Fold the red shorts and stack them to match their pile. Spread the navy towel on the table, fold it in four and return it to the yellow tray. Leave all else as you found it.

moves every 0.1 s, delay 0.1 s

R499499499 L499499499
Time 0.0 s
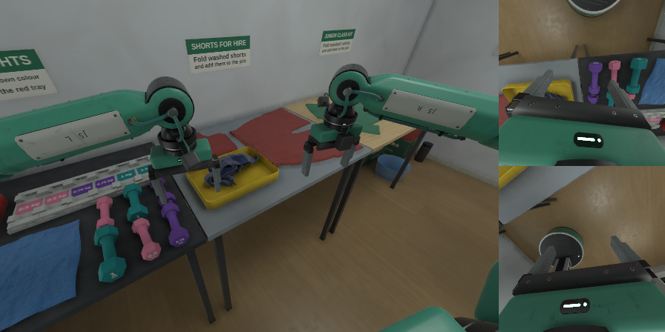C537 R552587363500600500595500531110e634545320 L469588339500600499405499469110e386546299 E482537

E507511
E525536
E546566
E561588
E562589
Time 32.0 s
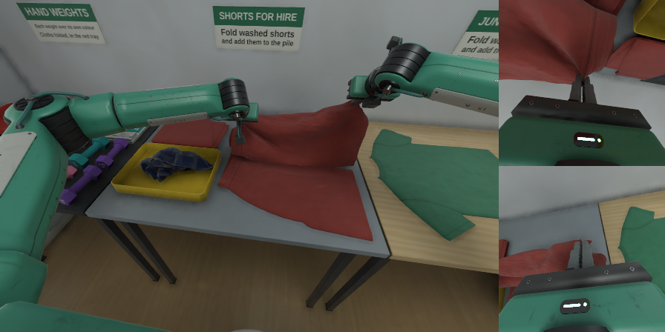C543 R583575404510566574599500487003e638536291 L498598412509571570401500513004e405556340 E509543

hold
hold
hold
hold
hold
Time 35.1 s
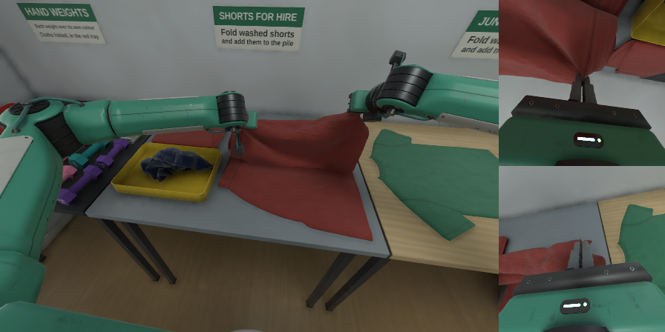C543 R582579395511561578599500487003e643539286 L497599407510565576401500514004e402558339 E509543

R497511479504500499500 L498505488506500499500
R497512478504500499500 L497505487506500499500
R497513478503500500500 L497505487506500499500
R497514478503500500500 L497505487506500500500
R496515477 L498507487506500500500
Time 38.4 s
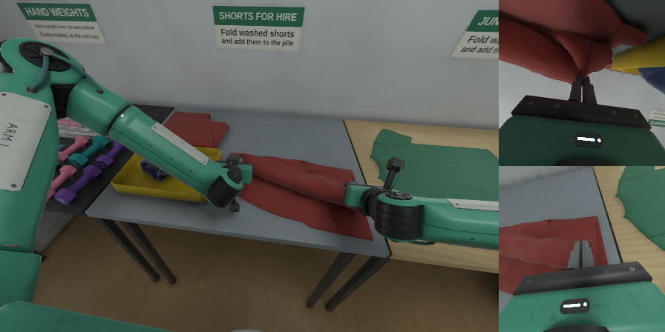C543 R577616354511554583599500487003e653559274 L493618383512542590401500514004e416535341 E509543

R497504482495500501531 L497502485496500500530
R497502480494500501500 L498500481495500501500
R496500479493500501519 L498498480494500501519
R497495482492500501500 L497494480494500501500
R497490486492500501500 L497489482493500501500
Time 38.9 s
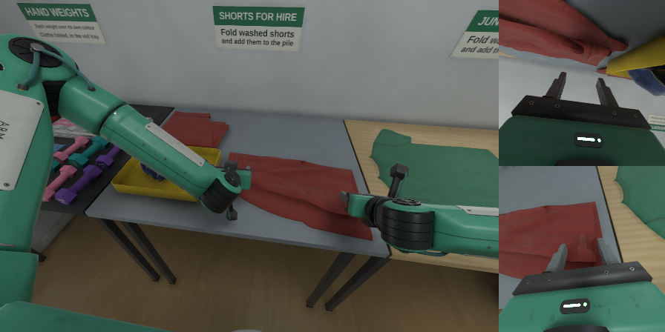C543 R575618345510562577599500487060e654559272 L492619375512549586401500514060e414533340 E509543

R497485489492500501500 L497485484492500501500
R498483492492500501500 L498482487490500501500
R499482495492500501500e498482499 L498481490490500501500
R499484497492500501500 L499482492491500501500
R499490498 L499489496
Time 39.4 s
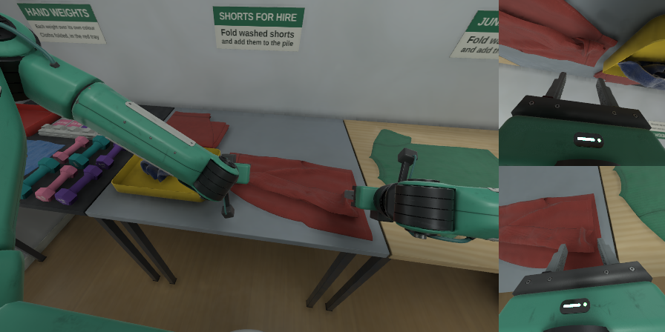C543 R575610340509574566599500487060e655552269 L491610367511563577401500514060e409524335 E509543

R499496498498500500500 L499496499498500500500
hold
R499499500
hold
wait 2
R499500500
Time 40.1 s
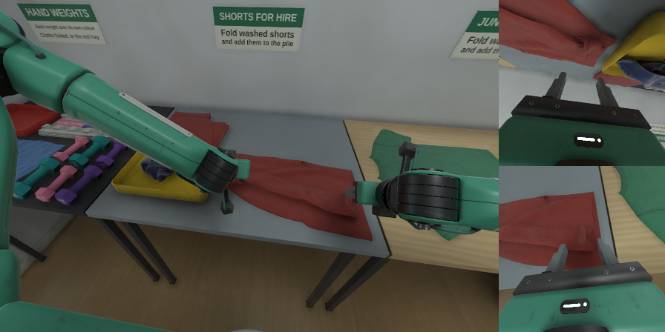C543 R575608340508577564599500487060e655549269 L491609366510566575401500514060e408521333 E509543

hold
hold
hold
R498499504498500500504 L501500504497500501504
R496500510496500500510 L503501509495500501510
R495501514495500501500 L505501513493500500500e504495499
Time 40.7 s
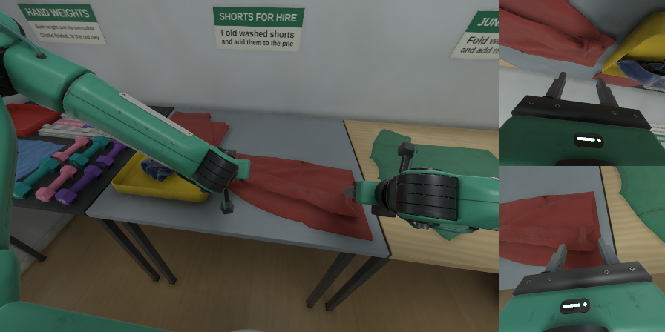C543 R575609340508577564599500487063e654549270 L491609367510566574401500514060e408521333 E509543

R494502516494500501507 L505502515492500501517e504497500
R493503517493500501500 L505503516490500501500e500507503
R493504518492500501509 L505504517489500501526e498513505
R493506519492500501500 L505506518489500501500e502512506
R493507520492500501509 L507507519488500502509e508508507
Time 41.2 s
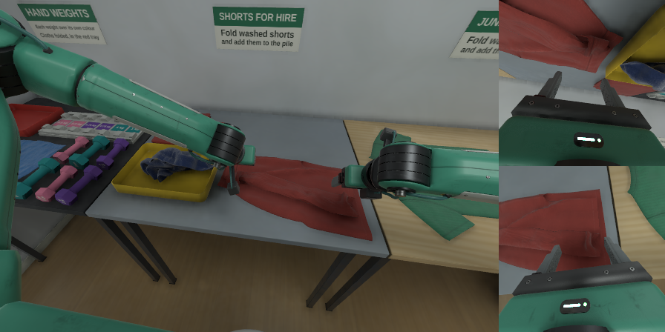C543 R572611350507584553599500487086e649547279 L494611376508578562401500513086e409522334 E509543

R492508520491500502500 L508508519487500502500
R492509521490500502510 L507508519487500502510
R493510521490500501500 L507510518486500501500
R493511520490500501505 L507510517486500501505
R493512519489500502500 L507511517486500502500
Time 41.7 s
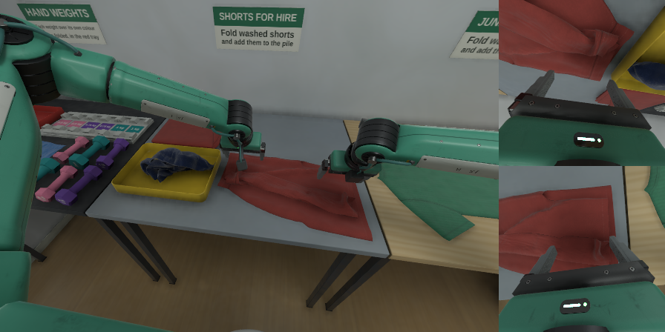C543 R568616362505592538599500486105e642547290 L498616386505591541401500513105e414527337 E509543

R494513519488499502500 L507512516487500502500
R494515519488499502500 L508515516487500501500
R493517518488500502500 L507518515487500501500
R494518514488500501500 L506519511488500501500
R496517509489500501500 L503518507489500502500
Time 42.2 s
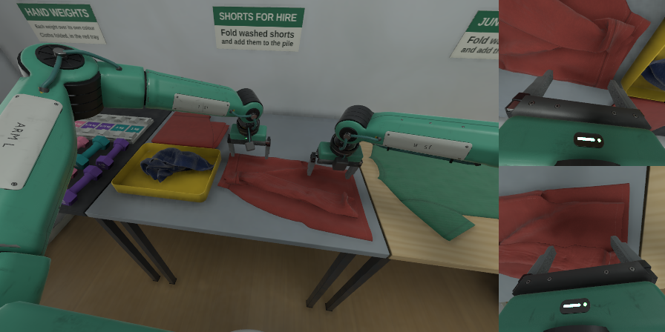C543 R565624372502599516599500487110e632551301 L503624395502599516401500513110e424538343 E509543

R498516504492500501500 L502516502492501501500
R499514500495500501500 L500514499495500501500
R499513498497500501500 L499512498497500501500
R500511498498500500500 L499511499498500500500
R500509498498500500500 L499509499498500500500
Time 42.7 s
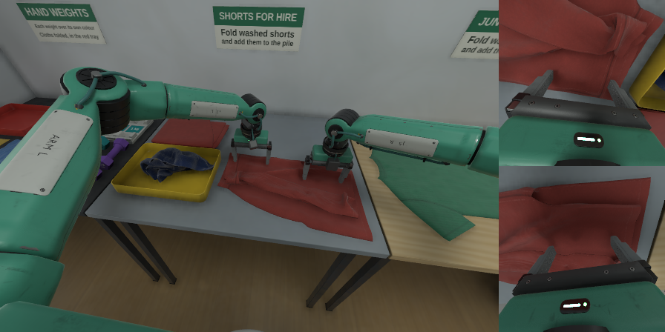C543 R563633374500600502599500487110e627556306 L504633397500600502401500514110e430547345 E509543

R499508497 L499507498
R499504495499500500500e497499502 L499504495
R499500491e500498499 L499501491e501497500
R498498487 L498498488
R499498485 L498497485
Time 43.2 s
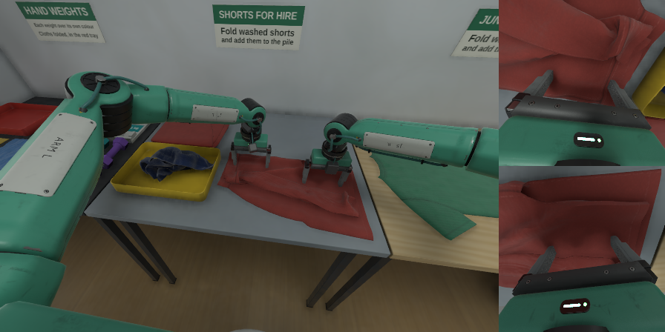C543 R563636372500600500599500487110e626556306 L504636395500600500401500514110e431548345 E509543

R499500482 L497500483
R499499481 L497500483
R498499480 L497499482
R498499479 L497499480
R498499478 L497499480
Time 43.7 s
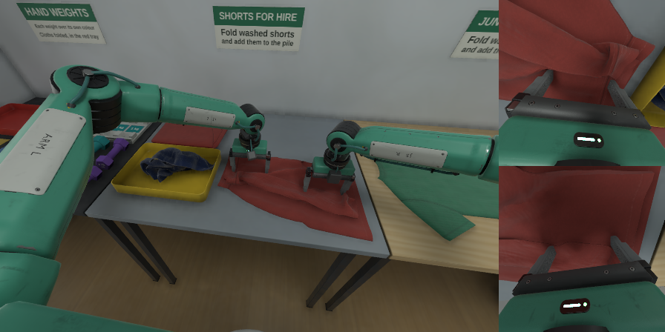C543 R563636363500600500599500487110e631556303 L502636387500600501401500514110e426545345 E509543

R498499479 L497500480
R498499480 L497499481
R498499480 L497499482
R499499482e505498495 L498499483
R499500484e504498496 L498499484
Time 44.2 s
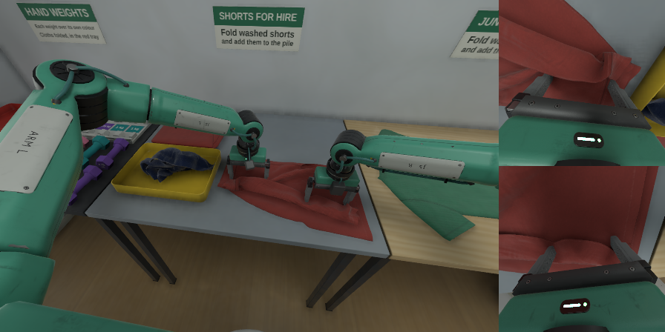C543 R562636353500600500599500487110e635556299 L501636377500600501401500513110e422543344 E509543

R498500487e503498497 L498499487
R499500489 L498500490
R499499493 L498500494
L499499497
hold
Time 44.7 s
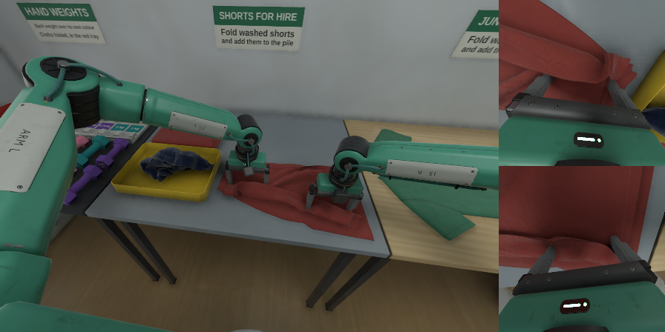C543 R562636347500600500599500487110e637555297 L500636371500600501401500513110e420541343 E509543

hold
R499493499 L500499503
R499486499 L501499508e506503502
R500482500 L501499512e507502502
R500481500 L501499515
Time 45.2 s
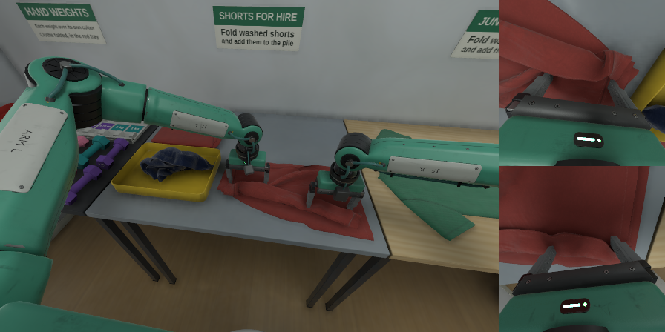C543 R562633347500600500599500487110e637554297 L501636374500600500401500513110e421542343 E509543

R500480500 L502499517
R500480501501500500500 L502499519
R501480504502500500500 L502499520
R503480507502500499500 L502499520
R506479512503500499500 L503499520
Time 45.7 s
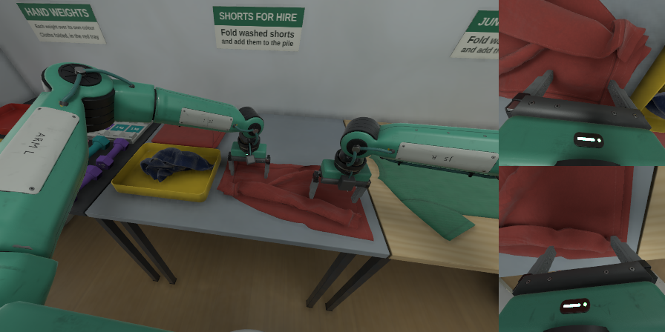C543 R562623348500600501599500487110e638549295 L502636384500600500401500513110e424544344 E509543

R508479517503500500500 L502500519
R510481521503500500500 L502499518
R511481525503500499500 L502499516
R512481528503500499500 L501499513
R513481529503500499500e494494505 L500498510
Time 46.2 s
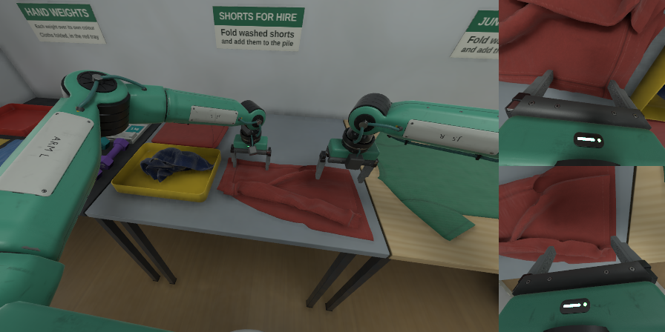C543 R567613360501600507599500487110e637546294 L503636394500600500401500514110e429548346 E509543

R514483529504500500500e494494505 L500491508502500500500
R513484528504500500500e494495505 L500483507503500499500
R512484527504500499500 L499476508504500499500
R511485526504500499500 L498472509505500499500e499484497
R510486525504500499500 L498468512506500499500
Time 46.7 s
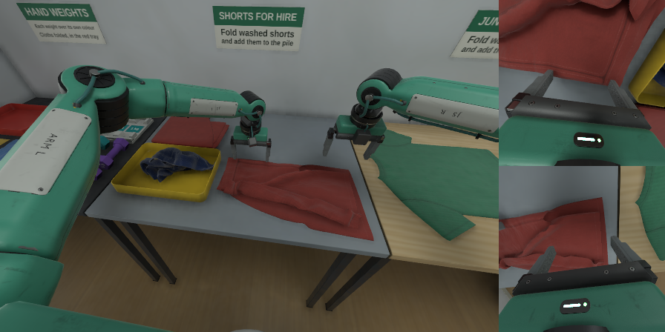C543 R575604375502599513599500487110e635542296 L504629399501600505401500514110e430545345 E509543

R510487524504500499500 L498466513506500499500
R510489523504500499500 L498464515506500499500
R509490523504500500500 L497463517506500500500
R508491521504500500500 L497465518506500500500
R508492519503500499500 L498466518506500499500
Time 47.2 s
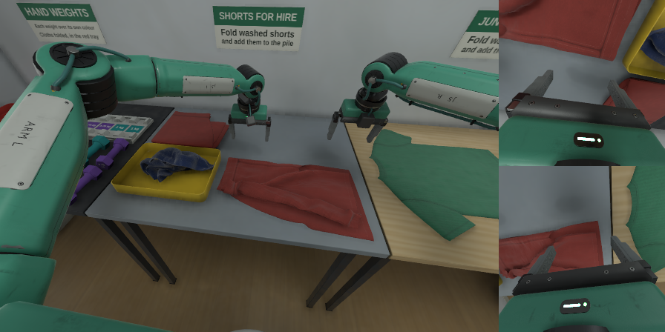C543 R580598389502598519599500487110e632541299 L503611407502599515401500514110e429536343 E509543

R508493518503500499500 L497469517505500499500
R507493517503500500500 L497472517504500499500
R506494514503501500500 L497478514504500499500
R505495511 L498482511504500500500
R502497506 L498489506
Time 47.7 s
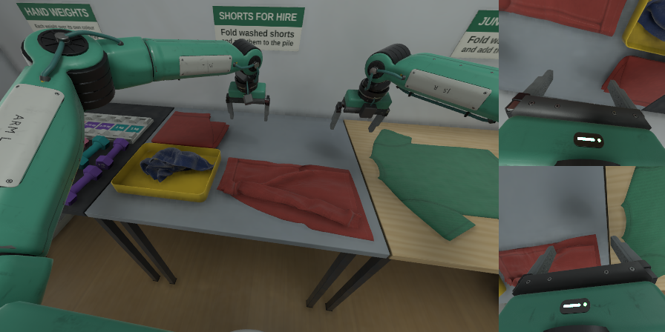C543 R584596398503597524599500486110e629542302 L502597416504597524401500514110e429531342 E509543

R500498502
hold
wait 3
R499498498
hold
hold
